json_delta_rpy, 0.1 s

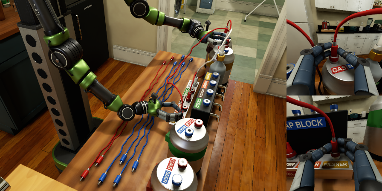R 622 -100 80, 100 7 2, 7 -100 0, 11, tips 0 -13 142, 12 15 146, -12 15 146. L 721 360 235, 98 -21 1, -21 -98 -5, 11, tips 0 14 142, 12 -14 146, -12 -13 146. Base. Camera 760 -804 747, -31 71 -63, 92 40 0

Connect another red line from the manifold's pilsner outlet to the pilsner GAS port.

{"right": {"position": {"x": 0.5, "y": 0.1, "z": 2.2}, "rotation": {"roll": -0.1, "pitch": -0.3, "yaw": 0.0}, "grip": 0.00, "thumb": {"thumb_x": 0.0, "thumb_y": -8.9, "thumb_z": 5.4}, "index": {"index_x": 0.0, "index_y": 8.5, "index_z": 4.6}, "middle": {"middle_x": 0.0, "middle_y": 8.1, "middle_z": 4.0}}, "left": {"position": {"x": 0.0, "y": 0.4, "z": 2.1}, "rotation": {"roll": -0.1, "pitch": -0.3, "yaw": 0.0}, "grip": 0.00, "thumb": {"thumb_x": 0.0, "thumb_y": 3.6, "thumb_z": 3.4}, "index": {"index_x": 0.0, "index_y": -4.3, "index_z": 2.7}, "middle": {"middle_x": 0.0, "middle_y": -4.3, "middle_z": 2.6}}}
